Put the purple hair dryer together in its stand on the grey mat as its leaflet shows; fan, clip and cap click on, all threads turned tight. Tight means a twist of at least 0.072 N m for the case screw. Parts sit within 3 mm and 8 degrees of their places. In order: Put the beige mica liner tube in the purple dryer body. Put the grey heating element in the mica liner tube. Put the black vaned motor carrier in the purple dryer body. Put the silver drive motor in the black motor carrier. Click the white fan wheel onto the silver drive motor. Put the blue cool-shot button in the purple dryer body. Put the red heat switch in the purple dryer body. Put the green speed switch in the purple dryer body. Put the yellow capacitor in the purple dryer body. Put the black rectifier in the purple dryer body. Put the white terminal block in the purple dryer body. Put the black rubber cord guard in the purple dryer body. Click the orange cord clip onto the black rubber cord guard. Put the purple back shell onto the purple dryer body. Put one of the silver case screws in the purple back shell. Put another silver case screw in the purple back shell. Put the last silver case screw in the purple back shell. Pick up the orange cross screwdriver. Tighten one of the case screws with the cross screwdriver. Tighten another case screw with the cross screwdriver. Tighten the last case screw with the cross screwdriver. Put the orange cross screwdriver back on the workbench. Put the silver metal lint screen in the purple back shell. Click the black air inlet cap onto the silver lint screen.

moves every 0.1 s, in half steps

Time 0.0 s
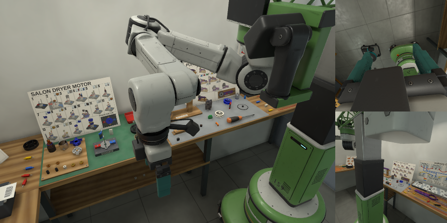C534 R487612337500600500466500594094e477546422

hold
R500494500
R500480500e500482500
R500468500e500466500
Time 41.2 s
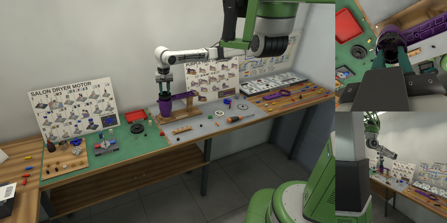C534 R489656526500600500599500514031e573603543

hold
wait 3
R502498502
hold
hold
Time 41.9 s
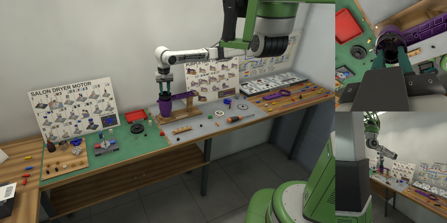C534 R489656527500600500599500514031e573603543

hold
R502526500500502500500
R502554500
R502568500498502502500e506530488
R502566504
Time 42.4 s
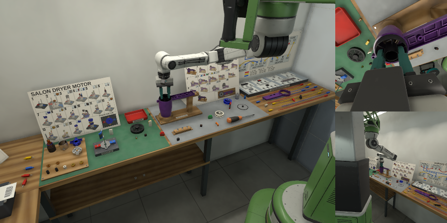C534 R489664526500600500599500513032e574607542

R502554504
R502530504
R502518504
R500516504502500498500
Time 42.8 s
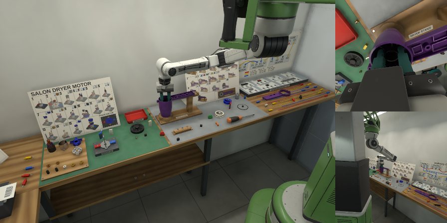C534 R490673526499600499599501513031e575611540

R502510504
hold
hold
R502492504
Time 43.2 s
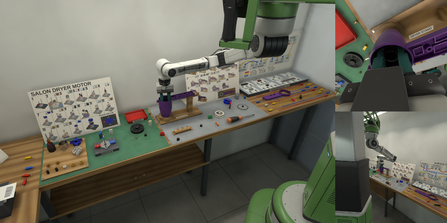C534 R489673526499600499599501513031e575612540

R502480504
R502474504
R502478504
R502492504
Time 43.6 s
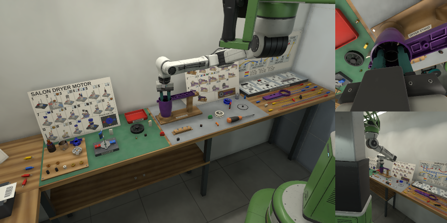C534 R490670526500600499599501513031e575610540

R502502504
hold
hold
hold
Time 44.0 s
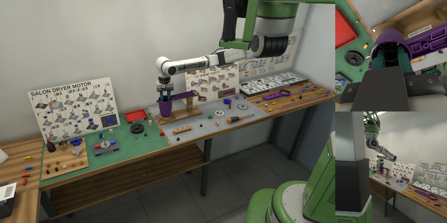C534 R490670526500600499599500513031e575611540

R500500502492500498500
R500500500484500498500e500496502
R500502500480500496500
R500504502480500496500
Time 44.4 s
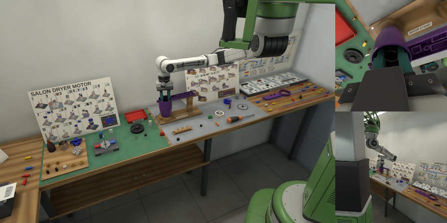C534 R490671526502599488599500513031e575610540

R500510500486500498500
R500514500
R500514500
R500512500
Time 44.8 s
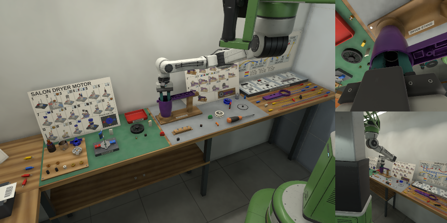C534 R489674526502599484599500513031e574612540

R500508500
hold
hold
R502502500500500500510
R502502500500500500504
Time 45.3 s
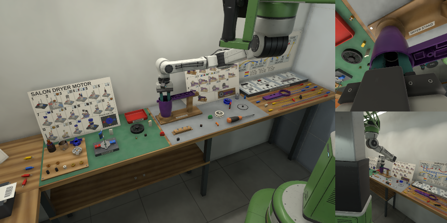C534 R489674526502599484599500513031e574612539

hold
R502502500
R500488502
R500464502
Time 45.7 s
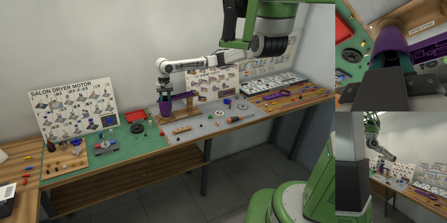C534 R489673526502599484599500513035e574612539

R500440502e500472516
R502434500e500466518
R516440508
R546450521
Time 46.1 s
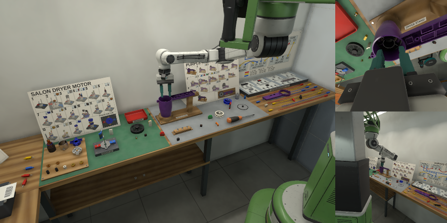C534 R492660528502599484599500513035e576606543

R573468533502500500507
R591484542504500500500
R599498544504500500500e598498508
R603504546e602496502
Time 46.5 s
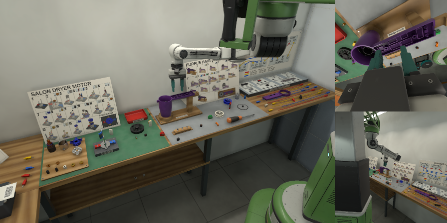C534 R511657536501599487599501513042e594606545

R601506546502500500500e600500494
R601510546504500500500e598500488
R601514544
R601514546504500498500
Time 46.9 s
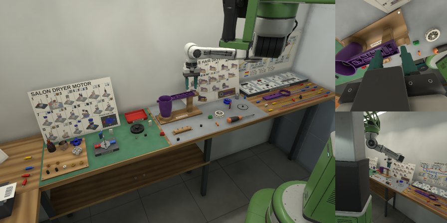C534 R532660546501599489599501513042e615606543

R601514546504500498500
R601514546504500500500
R599516546504500500500e583490468
R599518544504500500500e577488466
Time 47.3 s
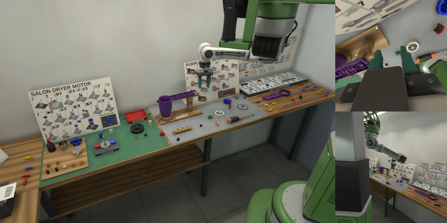C534 R553663556501600492599500513042e633605536

R599520544e571490463
R599520546504500500500e565492461
R599520546e561490461
R599522544504500500500e555492461
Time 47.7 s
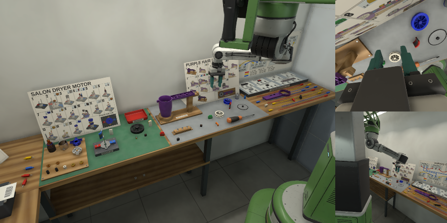C534 R574667565500600494599500513042e648603528

R599522544504500500500e549492461
R599524546504500500500e543494463
R599526546504500500500e537492467
R599526544504500500500
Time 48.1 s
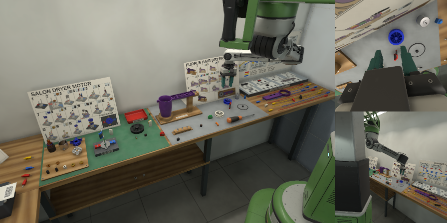C534 R595673575500600497599500513042e657602520

R597528544504500500500
R595532542504500500500
R581532536504500500500
R561530527
